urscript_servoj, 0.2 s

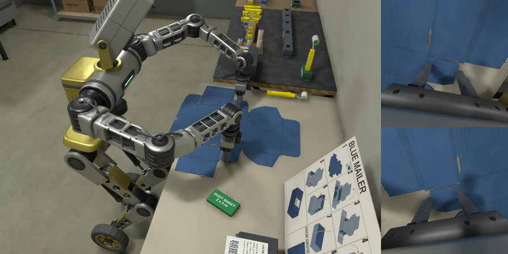R joints 86 20 -90 76 -91 85 -123, 513 -59 799, 0 8 -100, 1 100 8, 62. L joints 106 45 -121 80 -71 71 -151, 516 280 798, 0 -8 -100, 1 100 -8, 62. Torso joints 281. Base. Camera 580 -881 1658, -19 72 -66, 97 24 -1
servoj([1.5066, 0.3435, -1.5631, 1.3246, -1.5835, 1.4791, -2.1511]) # right
rq_move(112) # right
servoj([1.8423, 0.7810, -2.1039, 1.4035, -1.2449, 1.2390, -2.6425]) # left
rq_move(112) # left
set_torso([0.281])
set_base([0.000, 0.000, 0.0000])

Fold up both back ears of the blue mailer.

servoj([1.4985, 0.4090, -1.4928, 1.3717, -1.5274, 1.4318, -2.1767]) # right
rq_move(116) # right
servoj([1.8401, 0.8354, -2.0383, 1.3859, -1.1471, 1.2571, -2.7214]) # left
rq_move(116) # left
set_base([0.000, 0.000, 0.0002])
